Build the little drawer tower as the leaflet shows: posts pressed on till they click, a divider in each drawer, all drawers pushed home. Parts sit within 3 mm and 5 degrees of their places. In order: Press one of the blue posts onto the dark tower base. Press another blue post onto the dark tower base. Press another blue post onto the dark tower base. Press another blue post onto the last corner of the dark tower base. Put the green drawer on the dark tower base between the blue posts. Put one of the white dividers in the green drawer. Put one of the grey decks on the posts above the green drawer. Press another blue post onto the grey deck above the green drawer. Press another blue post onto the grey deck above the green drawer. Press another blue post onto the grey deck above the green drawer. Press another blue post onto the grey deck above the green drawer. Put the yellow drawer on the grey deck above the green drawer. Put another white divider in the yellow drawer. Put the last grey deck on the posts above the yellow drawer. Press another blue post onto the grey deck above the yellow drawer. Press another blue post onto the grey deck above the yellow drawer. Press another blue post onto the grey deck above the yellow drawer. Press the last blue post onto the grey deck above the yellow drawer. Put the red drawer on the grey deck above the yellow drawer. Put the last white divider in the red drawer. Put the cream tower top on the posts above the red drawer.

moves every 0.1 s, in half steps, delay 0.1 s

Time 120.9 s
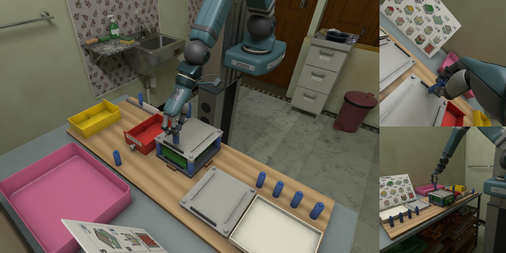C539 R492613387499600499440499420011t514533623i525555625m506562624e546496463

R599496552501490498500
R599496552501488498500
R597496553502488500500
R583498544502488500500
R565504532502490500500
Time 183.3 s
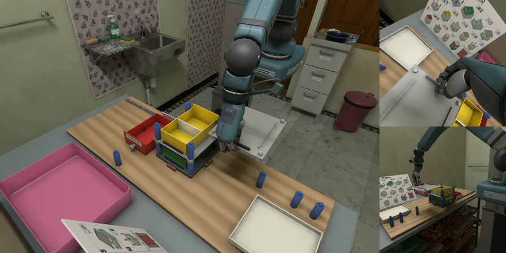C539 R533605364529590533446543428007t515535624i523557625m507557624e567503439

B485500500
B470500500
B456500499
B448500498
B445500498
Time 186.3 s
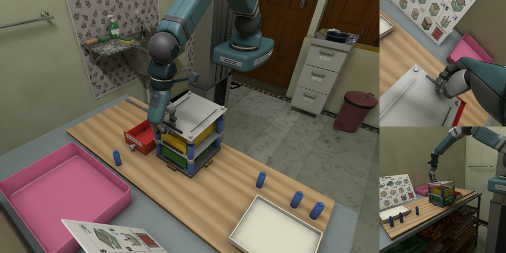C539 R488608385531589533443545431006t515536624i524557625m506557625e528511458

hold
hold
R502502501499496502500
R504504501495494505500
R504508499
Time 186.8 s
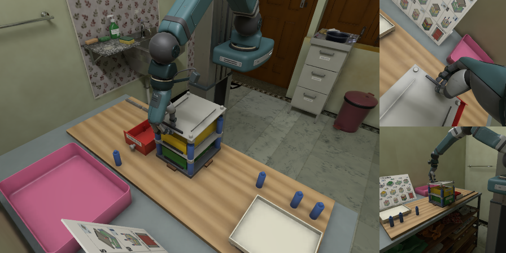C539 R488609385529590532444543429006t515536624i525557625m506558625e529511458

R502512500498498500500
R500514500
R500512500
R500506502497500503500
R503500503493500504500
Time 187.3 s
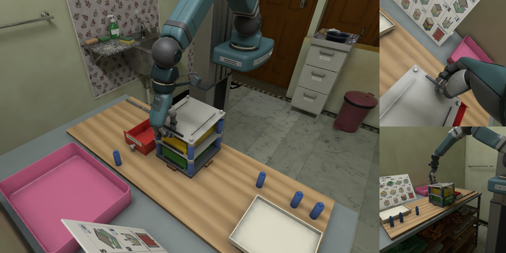C539 R488612385527591531444541428006t515536624i525557625m506557625e529511458

R503498503491500506500
R503498503493500504500
R502498501497500503500
hold
hold
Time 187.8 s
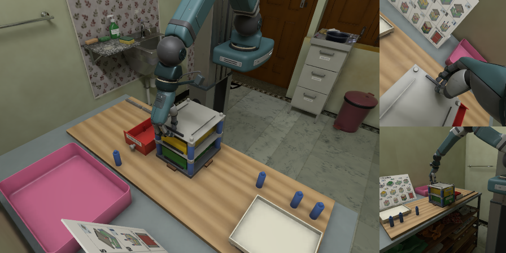C539 R488612385523594525443534425006t515536624i525557625m506557625e530508460

R500500500500500500500t501512496i498494498m500494498
Rt500504499i499498499m500498499
Rt500499500i500501500m500501500
Rt500497500i501503500m500503500
Rt500495500i501505500m500505500
Rt500491500i500511500m500511500
Rt500493500i499508500m500508500
Rt500496500
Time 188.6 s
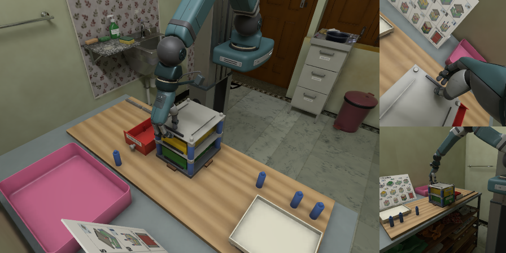C539 R488612385523594525443534425019t515530624i525563625m506563625e530508460

hold
hold
R500498500
R498486500
R494472501498500500500t500497500i500503500m500503500
R480470503497502503500
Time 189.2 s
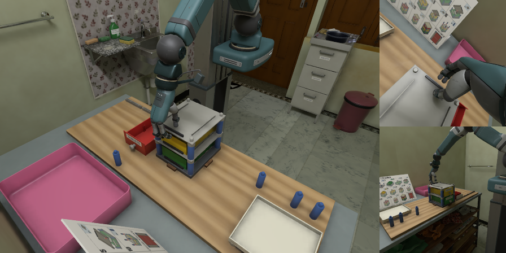C539 R488610385523594525443534425028t515525624i524568625m506568625e530507460

R465478506495504503500
R447494509493506506500
R431508510490508509500
R419524513488508511500
R415534514488508511500
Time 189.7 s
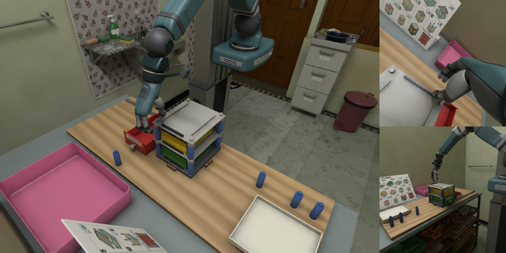C539 R474608387519597517437525427033t515523624i524571625m507571625e527507463

R414544512489508513500
R417550514489508513500
R417552514489508513500
R417550514489508513500
R419550513491506513500
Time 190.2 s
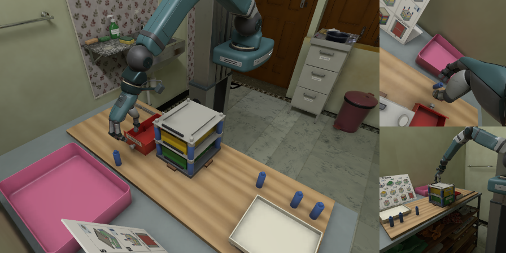C539 R451620389509599506429511430033t515523624i524571625m507571625e517516463

R425548514491506513500
R441538512492504510500
R461524507496502507500
R481512505497502505500
hold
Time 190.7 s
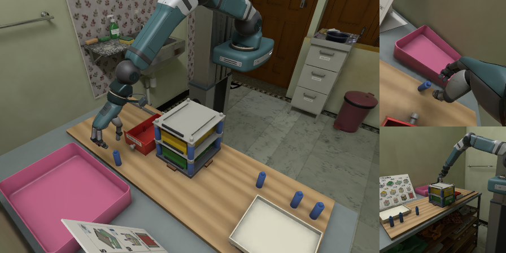C539 R436630392501600501426501433033t515523624i524571625m507571625e508527462

hold
R500498500
hold
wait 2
R506510492500498500500
R515520484500496500500
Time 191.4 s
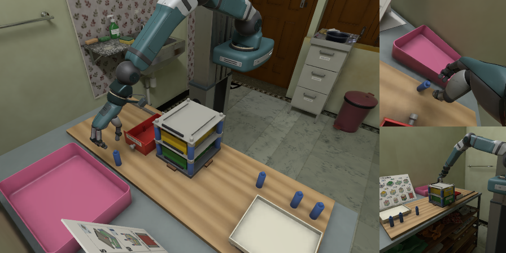C539 R435631392500600500426500433033t515523624i524571625m507571625e508527462

R520532481500494500500
R520538481500494500500i500499500
R512536489t501508499i499496499m500496499
R505532495t500503500i500497500m500497500
R501518498t501509498i499496499m500495498
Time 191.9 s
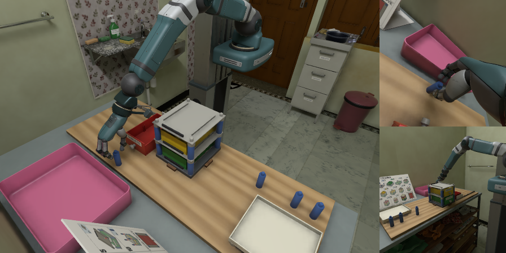C539 R439639388500600500428500430028t515526624i523569625m506569625e508532459

Rt500498500i500501500m500501500
Rt501509498i500496499m500495499
Rt499499502i501498501m500497502
Rm500497501
Rt499494502i500498501m500502501
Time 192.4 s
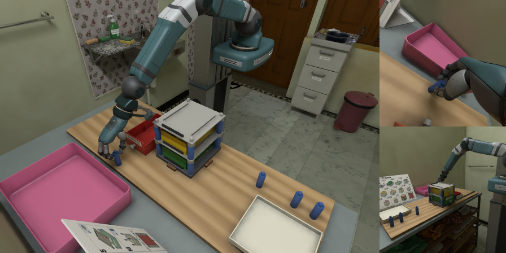C539 R439641387500600500428500430020t516530624i524565625m507565625e507534458

Rt500496500i500495500
Ri500494500m500502500
Ri500494500
Ri500494500
Ri500494500
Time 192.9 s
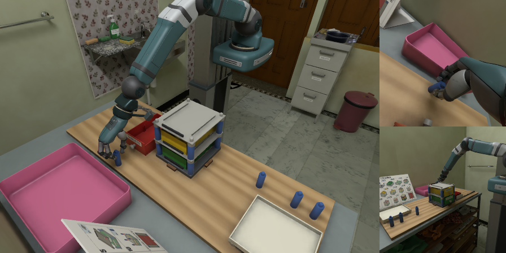C539 R439641387500600500428500430022t515525624i524559626m507567626e507534458

Ri500494500
Rt500502500m500499500
Rt501512498i498495498m500494498
Rt501517496i498494497m499492497
hold
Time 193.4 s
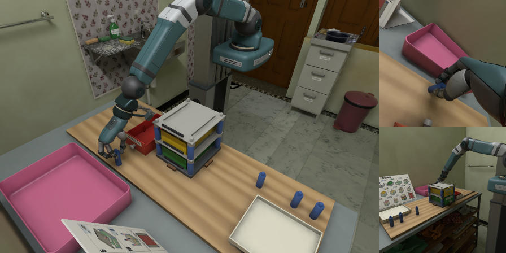C539 R439641387500600500428500430011t515531624i523551625m507563625e507534458

Rt501509497i499496498m500494498
Rm500496499
Rt501508497i499495498m500496499
Rt499496503i501502502m500500503
Rt499496503
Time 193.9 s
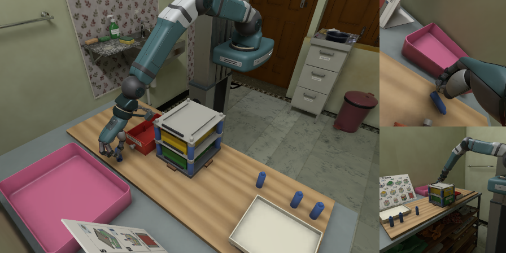C539 R439641387500600500428500430000t516540621i523549624m506556622e507534458

Rt500498503i501501501m501500503
Rt500503501m500496501
R502486501t500505500m500495500
R502474501t500505500m500494499
R502480501t501505498i499497499m500497498
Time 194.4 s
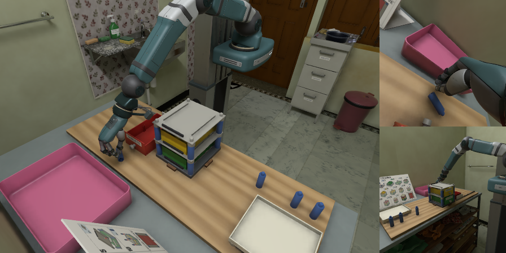C539 R440640387500600500428500430000t515539624i524550625m506554626e507533459

Rt502517493i497491496m499492495
Rt504528487i496486494m499488493
R499498502t503524489i497488495m499489495
R497490513500502500500t502512494i498496498m499497498
R490480529500504500500t500492500i499511501m498510501
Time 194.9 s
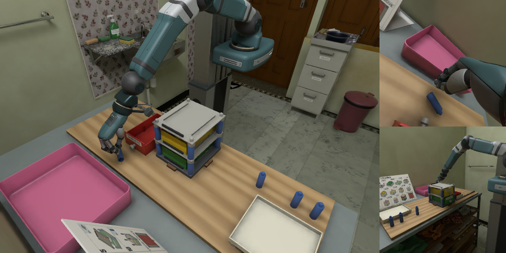C539 R440637388500600500428500430000t516545623i526548625m508550624e508531459

R482474554500508500500t499478501i501522502m500518502
R476470570500512500500t500477501i501519501m500515501
R478478563500510500500t499483501i500514500m500514501
R484488545500508500500i498505499
R491498523
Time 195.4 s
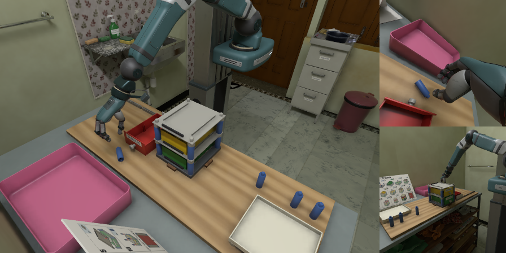C539 R435631401500600500423500436029t515524624i526569626m506567625e507523466

Rt500500501m500501500
hold
hold
Rt500501500
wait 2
R500492500
R500484500
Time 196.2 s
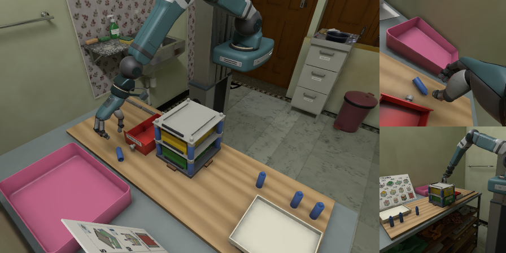C539 R434631404500600500422500437034t515523624i524571626m506572626e507522467

hold
hold
R500500500
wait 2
Rt500496501i499505501m500496498
Rt499486502i497516502m499483487
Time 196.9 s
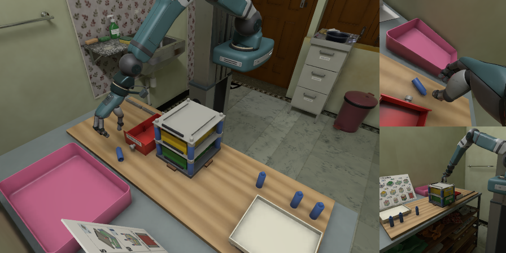C539 R434629404500600500422500437034t515523624i524571626m506572626e507520468

Rt500474500i495526500m499474469
Rt500471498i493525498m500477460
Rt501478497i494519496m501490468
Rm501498480
hold
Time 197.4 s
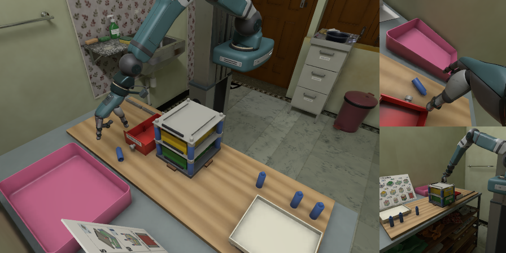C539 R434629404500600500422500437066t515492624i517602625m506543584e507520468

Rm500500495
Rt500505501i500493501
R501502498497504497500t500511501i500487501
R503506495496510493500t500515501i500488500
R504512491493516489500t500513500i500493499
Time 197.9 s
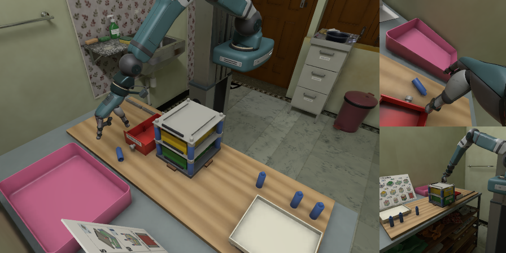C539 R434629404501600499421500438062t516493624i515596627m506544575e507521468

R505514486490520486500t500512500i500492499
R506516484490522484500t499513500i499488500
R507516486490522486500t500513500i500488500
R507516488490522486500t500511500i500488500
R505514488493518489500t500509500i500495500
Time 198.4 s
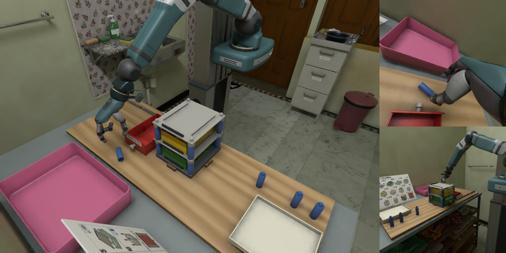C539 R436633400513599490412507453032t515514625i515579625m506544574e506524466

R502516493496512493500t500501500i500495500
R501518498497506497500t500502500i500497500
R502512500t500502499i500496499
Rt501513497i502486497m500500498
Rt500504499i500495499m500500499
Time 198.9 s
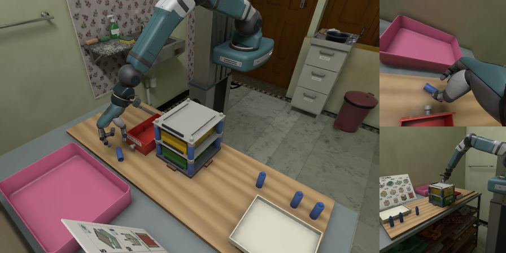C539 R437637398517597485408511462021t515521624i515571625m506544574e506527464

Rt500511498i501489498m500500498
Rt499495502i499507502m500500501
hold
hold
hold
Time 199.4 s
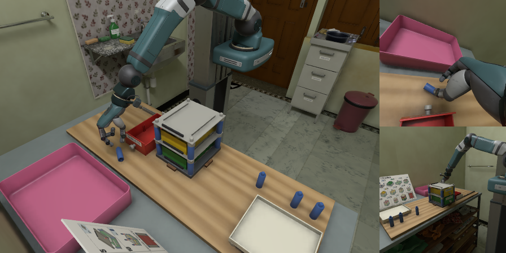C539 R437637398517597485408510462011t515528624i516565625m506543573e506527464

R498516500t500496500i499504500
R498534500
R498546499i500503500
R500548498
R500544500
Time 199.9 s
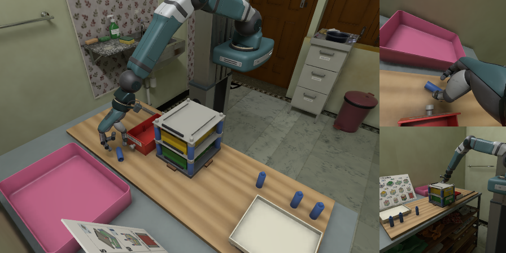C539 R437643398517597485408511462022t515521625i515573626m506544574e504532463

R500534500
R500518502
hold
hold
Rt501506500i500494500
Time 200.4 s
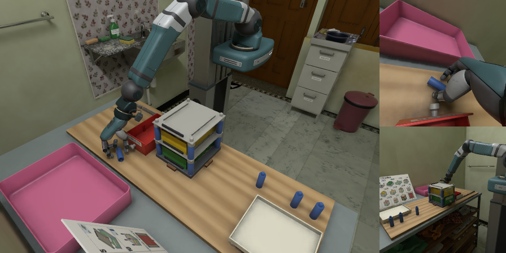C539 R437650398517597485408510462023t515520625i515574626m506544574e503537462

hold
Rt500506500i499494500
Rt500505500i500494500
Rt500505500i500494500
Rt500505500i501493500
